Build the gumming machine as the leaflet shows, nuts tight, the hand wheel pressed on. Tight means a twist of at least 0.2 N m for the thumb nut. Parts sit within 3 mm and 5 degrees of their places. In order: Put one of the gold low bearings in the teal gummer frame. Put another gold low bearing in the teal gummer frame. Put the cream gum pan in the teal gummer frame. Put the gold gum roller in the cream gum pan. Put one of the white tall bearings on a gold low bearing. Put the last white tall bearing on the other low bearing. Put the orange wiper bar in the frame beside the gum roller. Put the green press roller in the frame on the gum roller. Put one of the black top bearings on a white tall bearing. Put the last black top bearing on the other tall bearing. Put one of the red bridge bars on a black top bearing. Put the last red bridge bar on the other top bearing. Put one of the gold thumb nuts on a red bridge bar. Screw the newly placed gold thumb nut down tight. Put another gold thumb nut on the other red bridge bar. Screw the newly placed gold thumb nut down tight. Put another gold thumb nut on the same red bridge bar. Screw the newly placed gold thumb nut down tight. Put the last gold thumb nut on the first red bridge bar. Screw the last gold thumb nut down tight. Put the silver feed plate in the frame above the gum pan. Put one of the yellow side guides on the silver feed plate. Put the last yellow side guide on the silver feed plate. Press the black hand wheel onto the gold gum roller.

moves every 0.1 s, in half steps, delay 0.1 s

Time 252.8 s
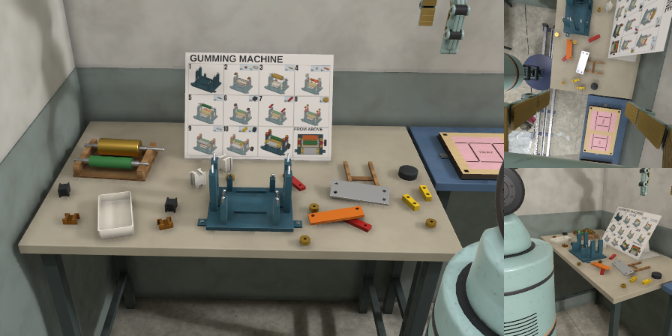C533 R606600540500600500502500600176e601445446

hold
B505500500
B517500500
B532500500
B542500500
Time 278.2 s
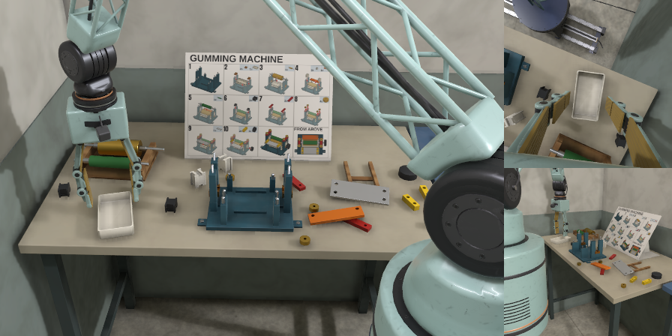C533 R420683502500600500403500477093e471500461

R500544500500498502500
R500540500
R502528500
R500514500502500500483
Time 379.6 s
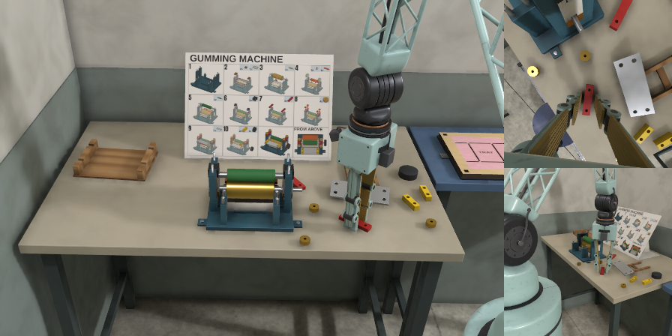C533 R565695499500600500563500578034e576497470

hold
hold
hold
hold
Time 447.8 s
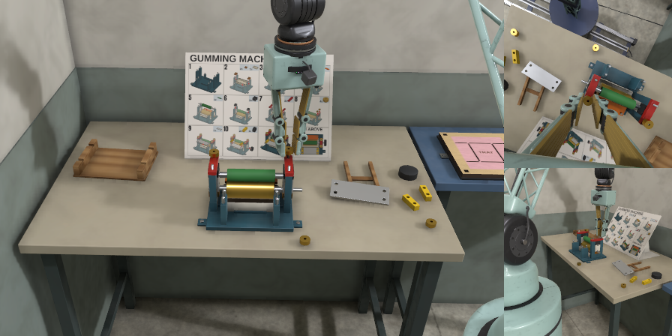C533 R524660522499600500403499475023e567489453

R500510500
R500508500
R500500500
hold
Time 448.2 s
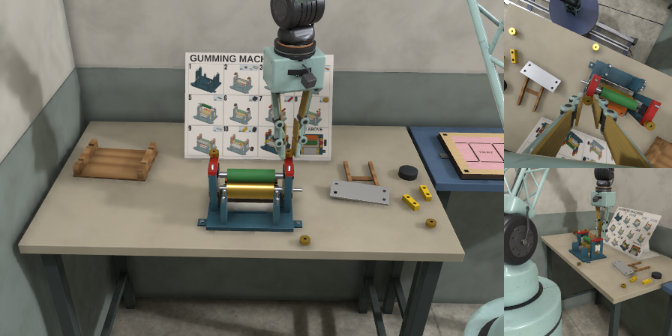C533 R524661522499600500403499475023e566490454

hold
hold
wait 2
R500500500500534500500
R500502500500568498500
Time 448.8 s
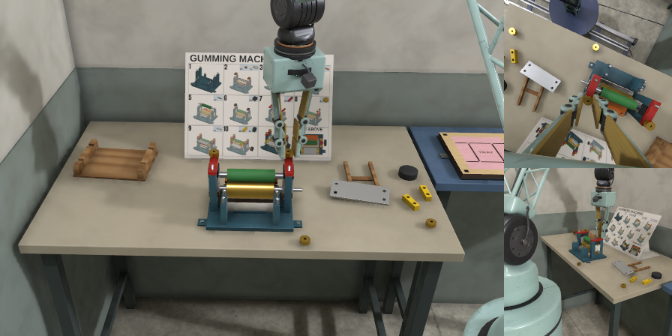C533 R524661522499600500403499475023e566490454

R500502500500578498500
R500502500500578500500
R502502500500580500500
R500502500500580500500
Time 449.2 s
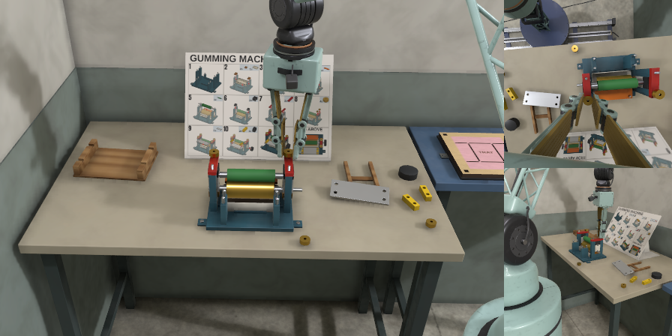C533 R524661522500600500405500531023e566490454

R500502500500578500500
R500502500500578500500
R500502500500580500500
R500502500500580500500
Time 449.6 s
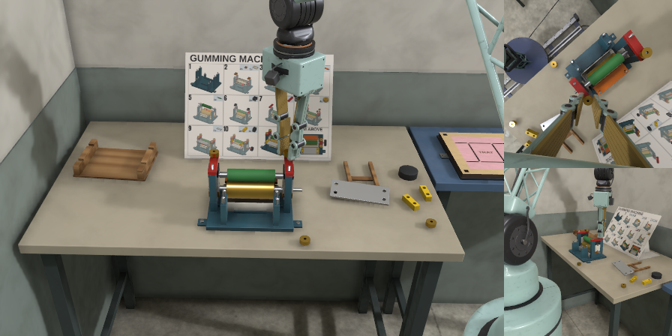C533 R524661522500600500440500580023e566490454

R500502500500578500500
R500502500500578500500
R500502500500578500500
R500502500500580500500
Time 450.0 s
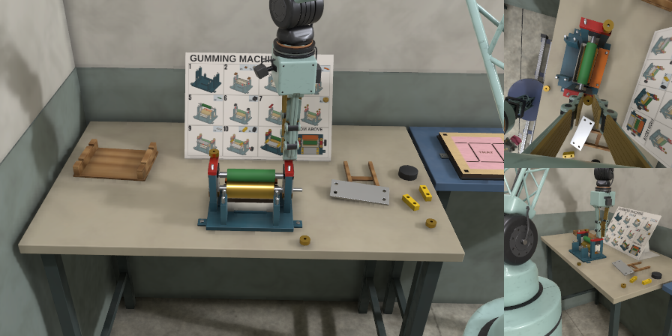C533 R524661522500600500497500600023e566490454

R500502500500580500500
R500502500500578500500
R500502500500578500500
R500502500500578500500
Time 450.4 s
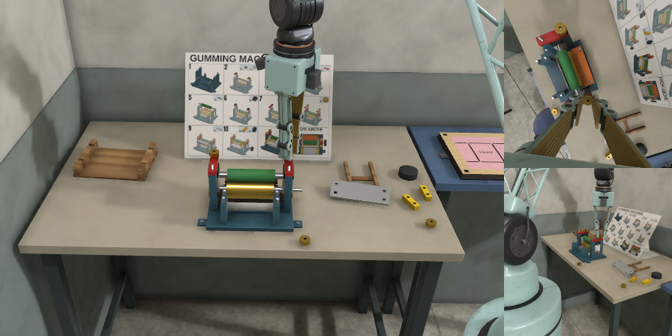C533 R524661522500600500556500583023e566490454

R500502500500580500500
R500502500500580500500
R500502500500578500500
R500502500500578500500
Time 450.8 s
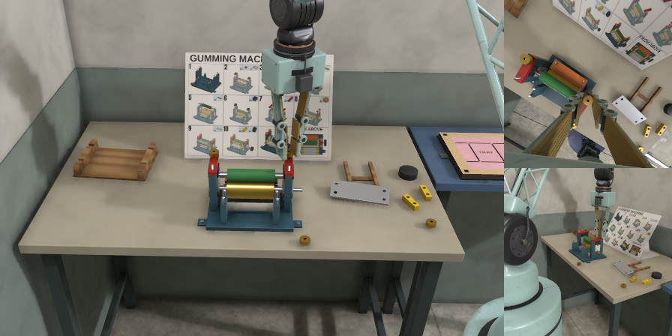C533 R524661522500600500594500535023e566490454

R500502500500578500500
R500502500500580500500
R500502500500580500500
R500502500500578500500
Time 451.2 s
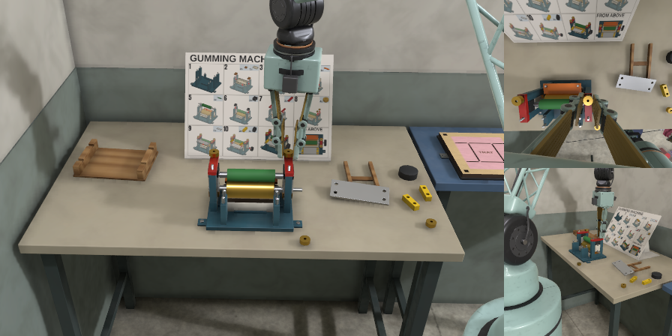C533 R524661522500600500597500475023e566490454

R500502500500578500500
R500502500500580500500
R500502500500580500500
R500502500500578500500
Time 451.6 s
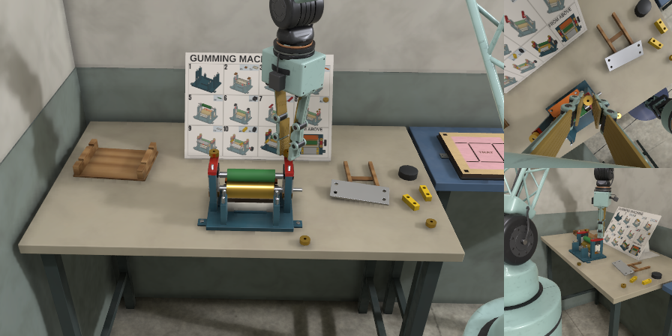C533 R524661522500600500565500424023e566490454

R500502500500578500500
R502502500500578500500
R502502500500578500500
R500502500500580500500
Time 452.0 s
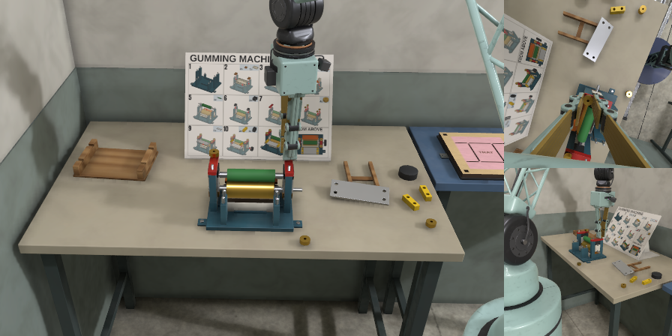C533 R524661522500600500509500400023e566490454

R500502500500580500500
R500500500500578500500
R502500500500578500500
R502500500500558500510
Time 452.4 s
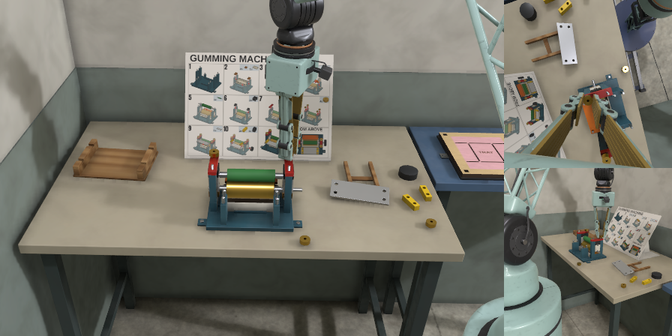C533 R524661522500600500450500413023e566490454

R502500500500498500500
R500498500500444500500
R500498500500424500500
R500500500500422500500
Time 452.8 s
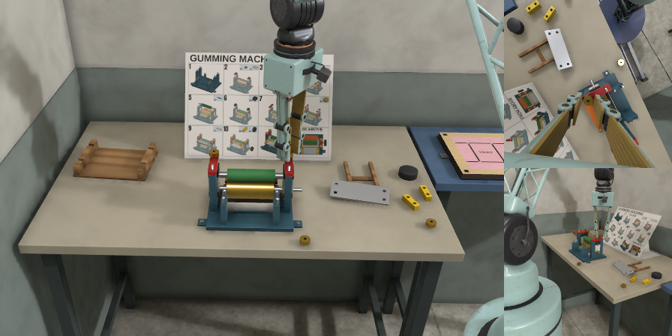C533 R524661522500600500446500416033e566490454

R500502500500420500500
R500500500500420500500
R500500500500422500500
R500500500500420500500
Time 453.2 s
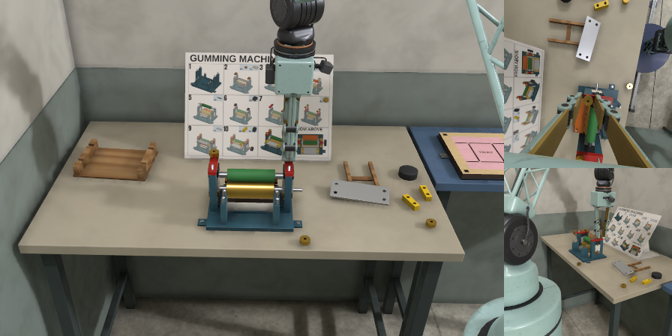C533 R524661522500600500505500400033e566490454

R500500500500420500500
R500500500500420500500
R500500500500420500500
R500500500500420500500
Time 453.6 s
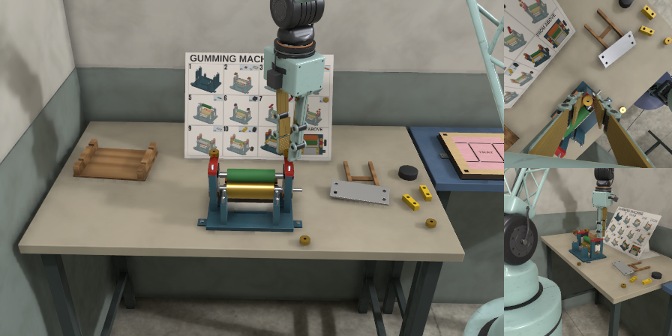C533 R524661522500600500562500422033e566490454

R500500500500420500500
R500500500500420500500
R500500500500420500500
R500500500500420500500
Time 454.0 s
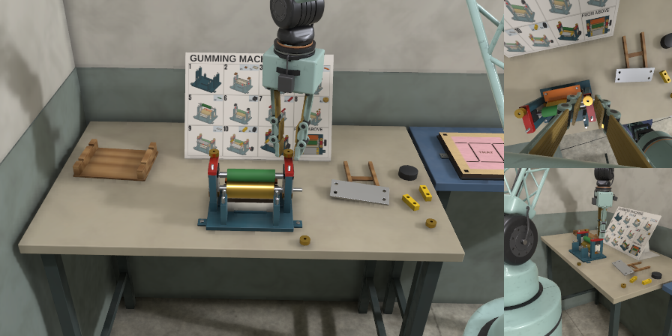C533 R524661522500600500596500473033e566490454

R500500500500420500500
R500500500500420500500
R500500500500420500500
R500500500500420500500
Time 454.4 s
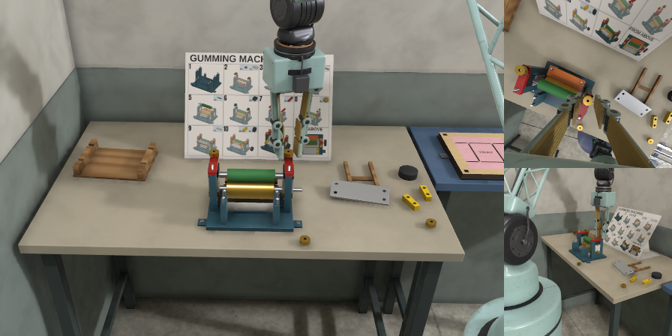C533 R524661522500600500594500534033e566490454

R500500500500420500500
R500500500500420500500
R500500500500422500500
R500500500500422500500
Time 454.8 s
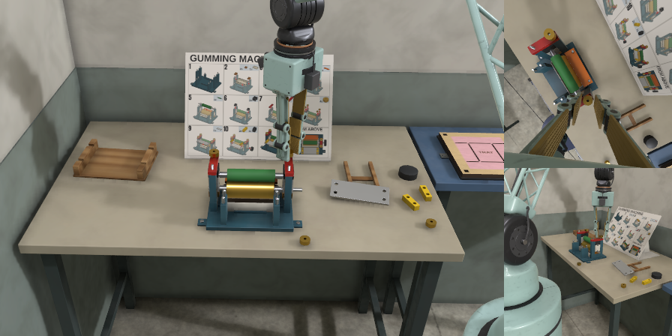C533 R524661522500600500556500583033e566490454

R500500500500422500500
R500500500500424500500
R500500500500424500500
R500500500500422500500
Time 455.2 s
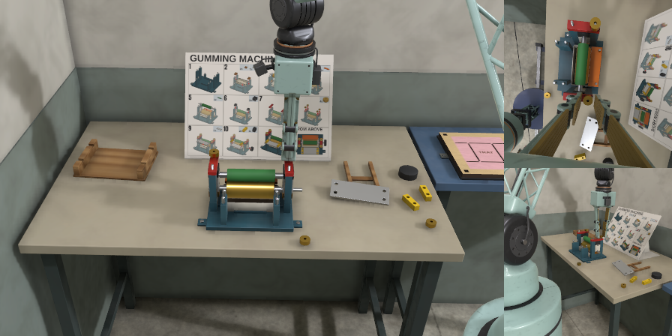C533 R524661522500600500499500600033e566490454

R500500500500422500500
R500500500500424500500
R500500500500424500500
R500500500500422500500
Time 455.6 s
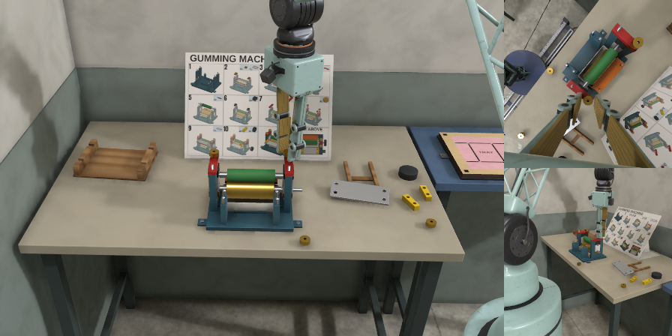C533 R524661522500600500442500582033e566490454

R500500500500422500500
R500500500500424500500
R500500500500424500500
R500500500500422502500
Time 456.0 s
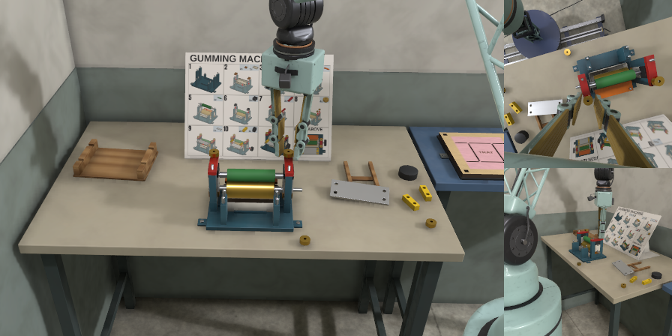C533 R524661522500600500406500535033e566490454

R500500500500422502500
R500500500500424500500
R500500500500444500500
R500500500500476500500
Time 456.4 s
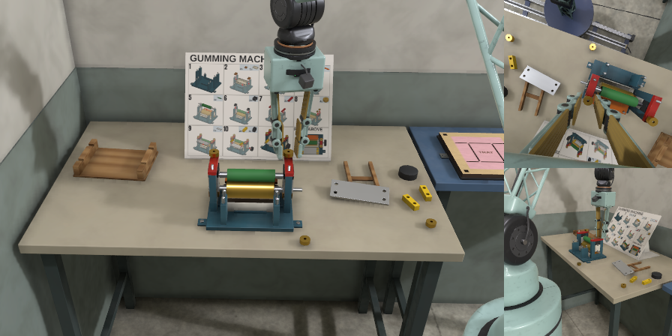C533 R524661522500600500403500475033e566490454

hold
hold
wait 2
R500502500
hold
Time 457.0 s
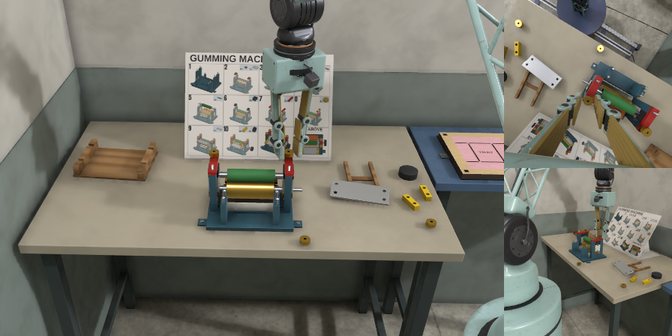C533 R524661522500600500406500465033e566490454

hold
hold
R500500500500532500480
R500500500500566500500
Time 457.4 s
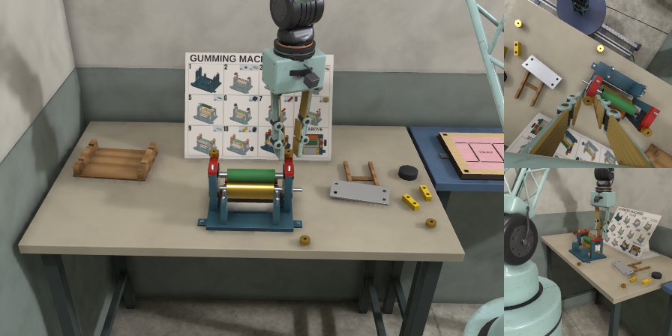C533 R524661522500600500405500468033e566490454

R500500500500578500500
R500500500500578500500
R500500500500578500500
R500500500500578500500
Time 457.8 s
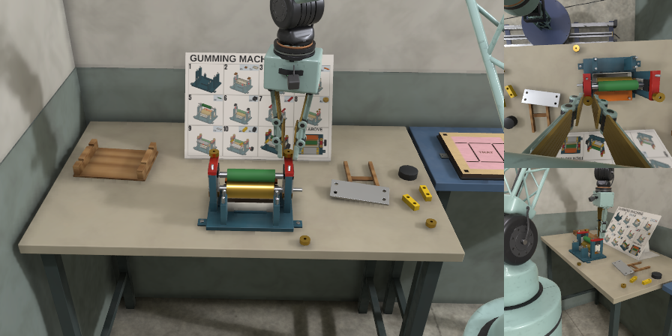C533 R524662522500600500404500527022e566490454

R500500500500578500500
R500500500500578500500
R500500500500576500500
R500500500500576500500
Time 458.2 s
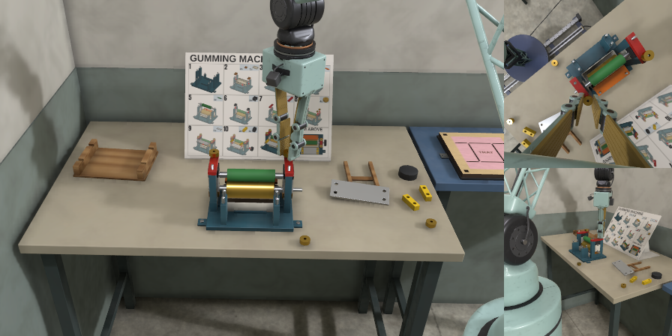C533 R524662522500600500436500577022e566490454

R500500500500578500500
R500500500500578500500
R500500500500576500500
R500500500500576500500
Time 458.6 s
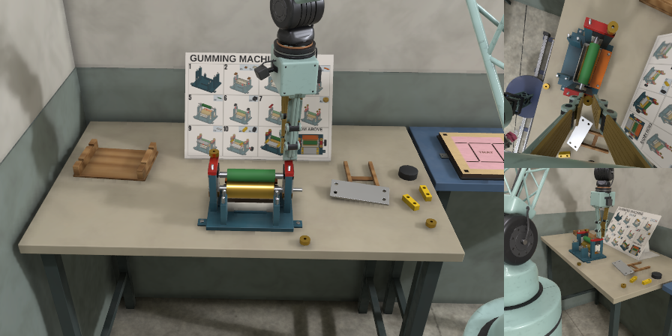C533 R524662522500600500491500600022e566490454

R500500500500578500500
R500500500500580500500
R500500500500582500500
R500500500500580500500
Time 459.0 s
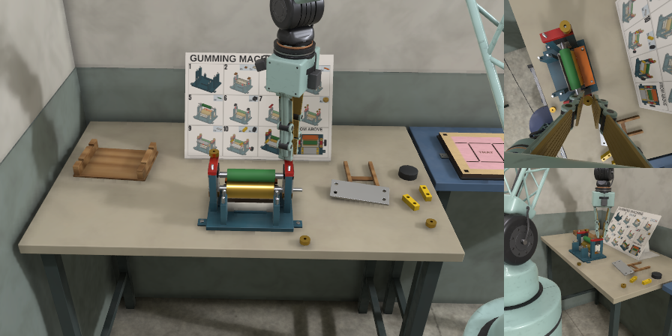C533 R524662522500600500550500586022e566490454

R500500500500580500500
R500500500500580500500
R500500500500580500500
R500500500500580500500
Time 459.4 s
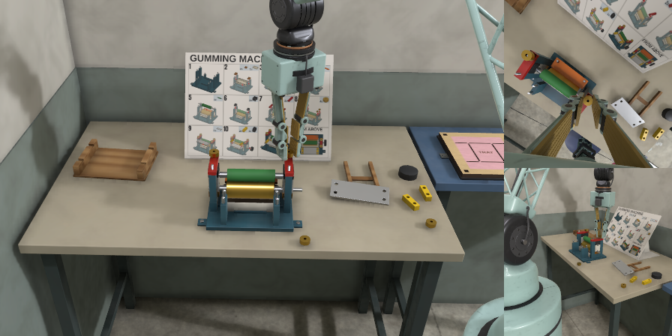C533 R524662522500600500591500541022e566490454

R500500500500580500500
R500500500500580500500
R500500500500580500500
R500500500500580500500
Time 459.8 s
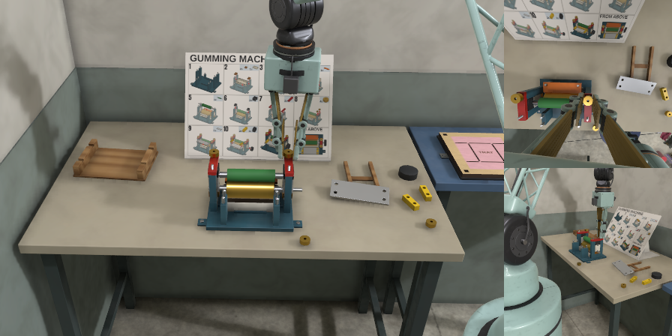C533 R524662522500600500598500479022e566490454

R500500500500580500500
R500500500500580500500
R500500500500580500500
R500500500500580500500
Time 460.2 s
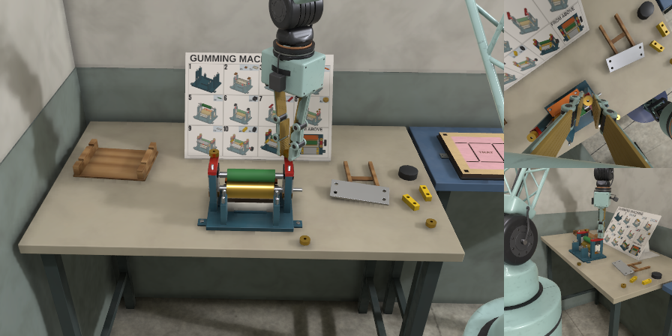C533 R524662522500600500567500426022e566490454

R500500500500580500500
R500500500500580500500
R500500500500580500500
R500500500500580500500
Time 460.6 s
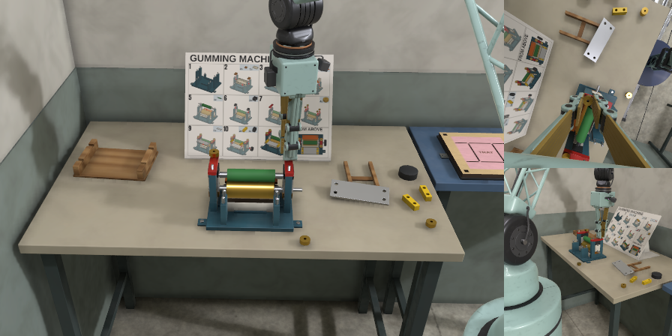C533 R524662522500600500512500401022e566490454

R500500500500580500500
R500500500500580500500
R500500500500580500500
R500500500500578500510
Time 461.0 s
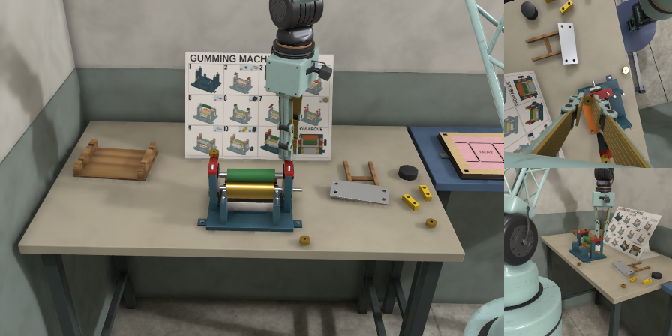C533 R524662522500600500451500413022e566490454

R500500500500534500500
R500500500500470500500
R500500500500432500500
R500500500500422500500
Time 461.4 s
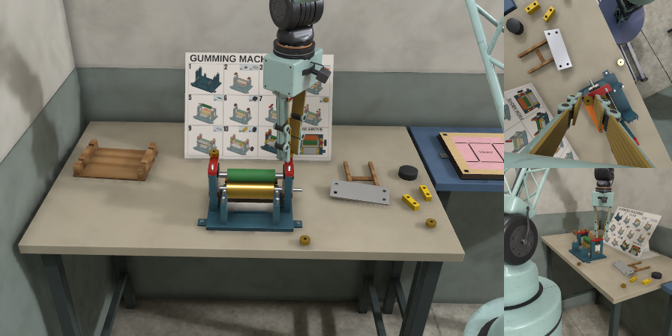C533 R524662522500600500446500416032e566490454

R500500500500422500500
R500500500500422500500
R500500500500420500500
R500500500500420500500
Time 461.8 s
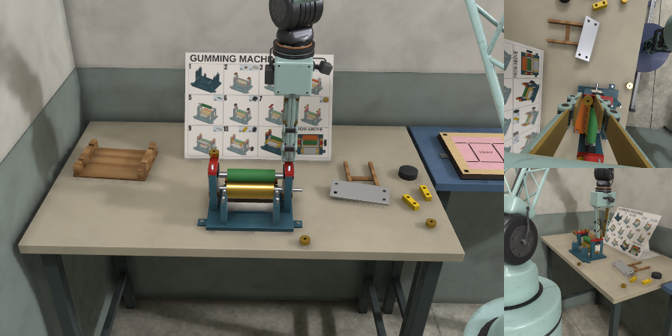C533 R524662522500600500504500400032e566490454

R500500500500420500500
R500500500500420500500
R500500500500420500500
R500500500500420500500
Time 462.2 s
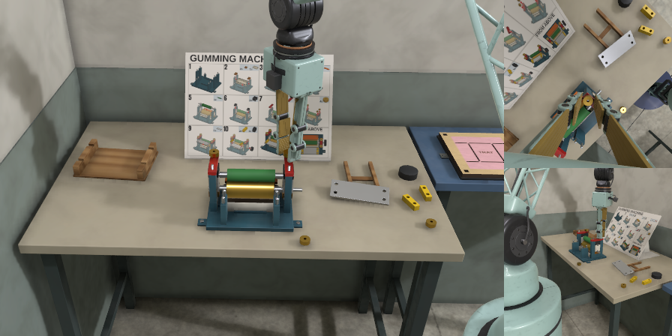C533 R524662522500600500562500421032e566490454

R500500500500420500500
R500500500500420500500
R500500500500420500500
R500500500500420500500
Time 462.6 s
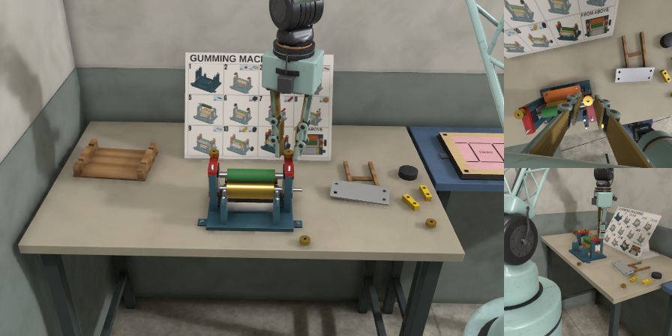C533 R524662522500600500596500472032e566490454

R500500500500420500500
R500500500500420500500
R500500500500420500500
R500500500500420500500
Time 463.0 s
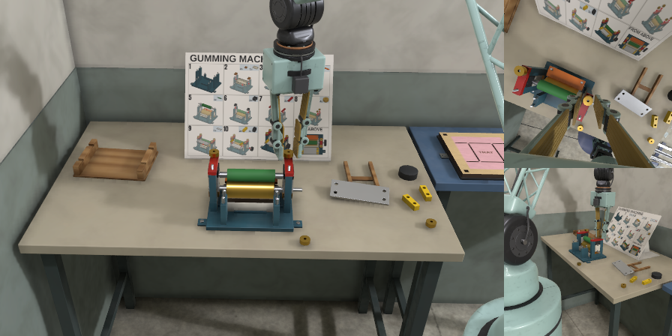C533 R524662522500600500594500534032e566490454

R500500500500420500500
R500500500500420500500
R500500500500420500500
R500500500500422498500
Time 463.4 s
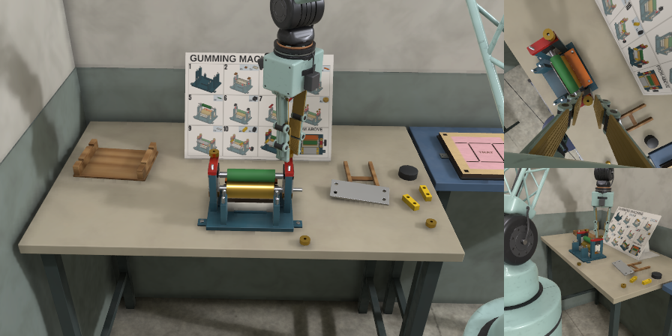C533 R524662522500600500557500582032e566490454

R500500500500424498500
R500500500500422500500
R502500500500422500500
R500500500500424500500
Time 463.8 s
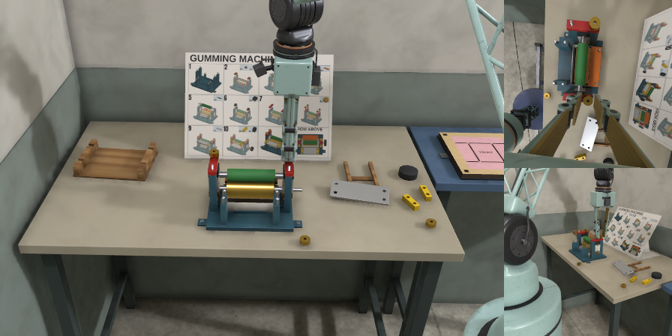C533 R524662522500600500499500600032e566490454

R500500500500424500500
R500500500500422500500
R500500500500422500500
R500500500500424500500
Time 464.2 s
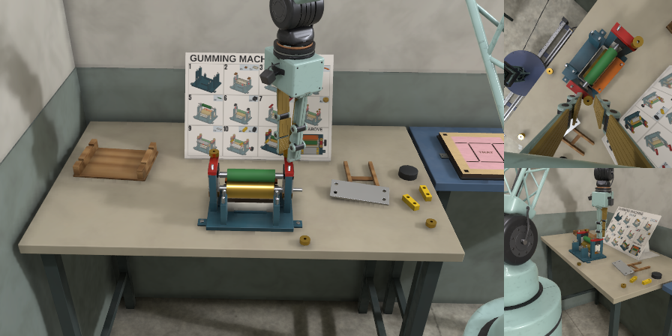C533 R524662522500600500443500582032e566490454

R500500500500424500500
R500500500500422500500
R500500500500422500500
R500500500500424500500
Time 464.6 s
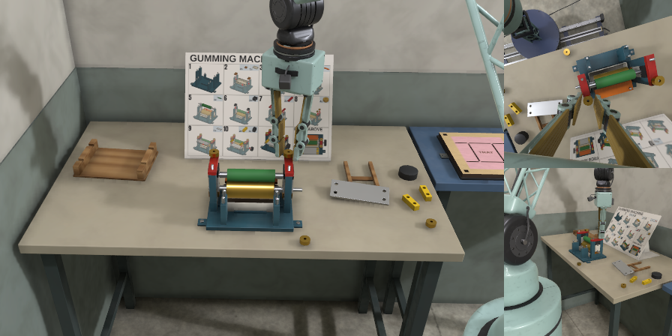C533 R524662522500600500406500535032e566490454

R500500500500422500500
R500500500500422500500
R500500500500430500500
R500500500500458500500
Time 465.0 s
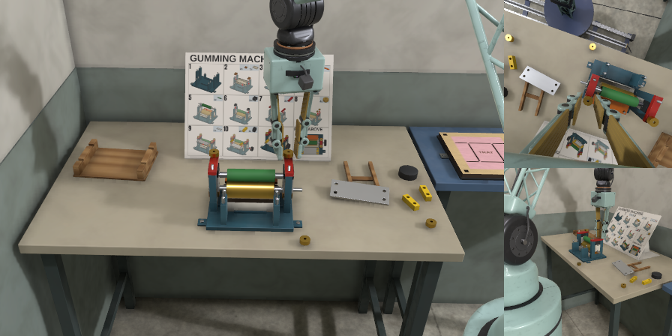C533 R524662522500600500403500476032e566490454

R500500500500486500500
hold
hold
R500500500500534500481
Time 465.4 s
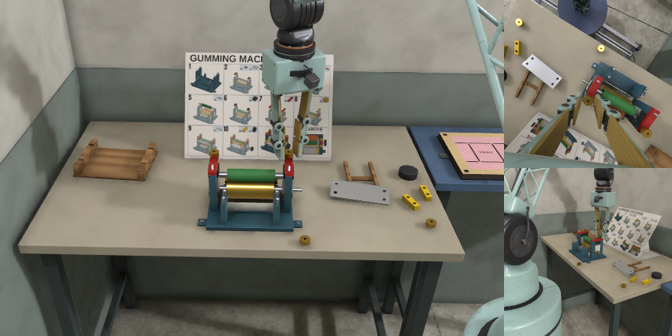C533 R524662522500600500407500464032e566490454

R500500500500568500500
R500500500500578500500
R500500500500578500500
R500500500500578500500
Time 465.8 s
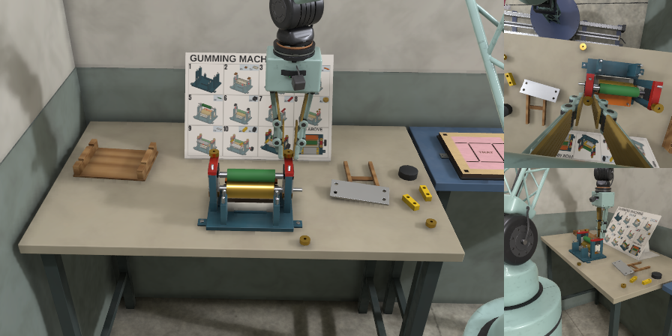C533 R524662522500600500401500512022e566490454

R500500500500576500500
R500500500500576500500
R500500500500578500500
R500500500500578500500
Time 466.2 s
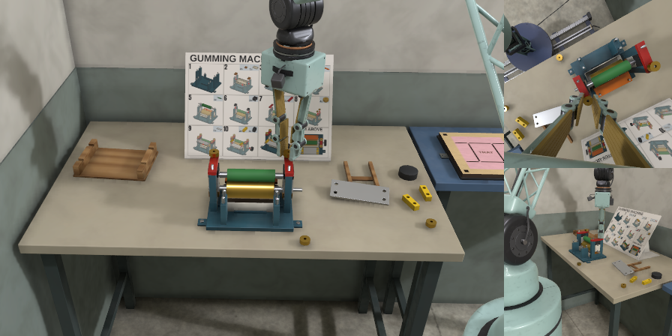C533 R524662522500600500425500566022e566490454

R500500500500578500500
R500500500500578500500
R500500500500578500500
R500500500500578500500
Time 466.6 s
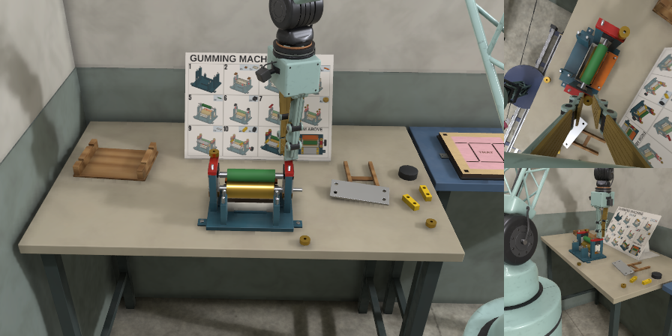C533 R524662522500600500476500597022e566490454

R500500500500576500500
R500500500500576500500
R500500500500578500500
R500500500500578500500
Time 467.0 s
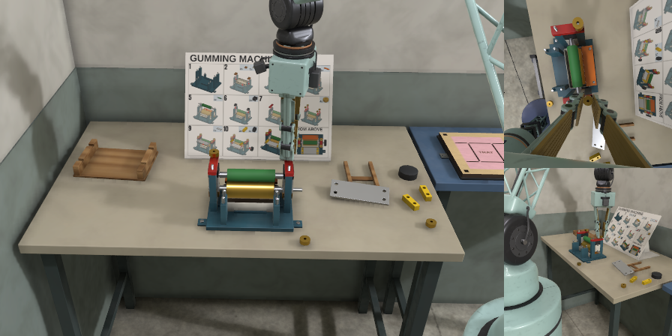C533 R524662522500600500535500594022e566490454

R500500500500578500500
R500500500500580500500
R500500500500580500500
R500500500500580500500
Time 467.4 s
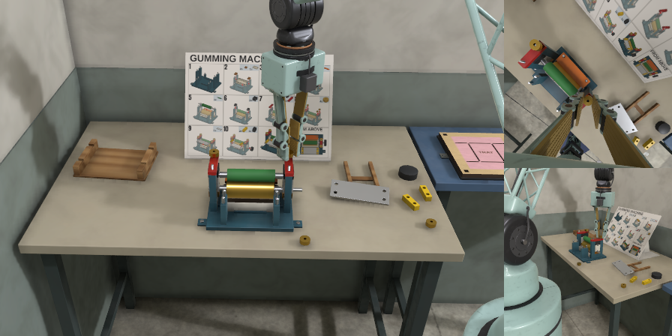C533 R524662522500600500583500556022e566490454

R500500500500580500500
R500500500500580500500
R500500500500580500500
R500500500500580500500
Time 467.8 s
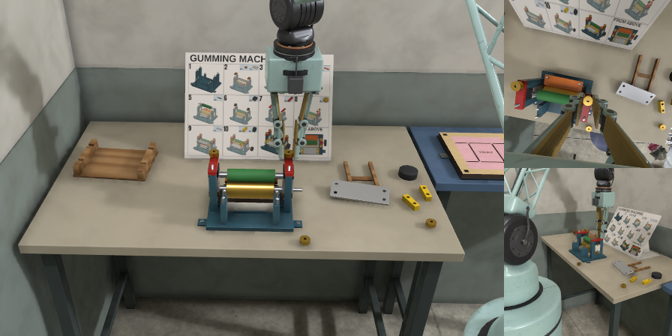C533 R524662522500600500600500497022e566490454

R500500500500580500500
R500500500500580500500
R500500500500580500500
R500500500500580500500
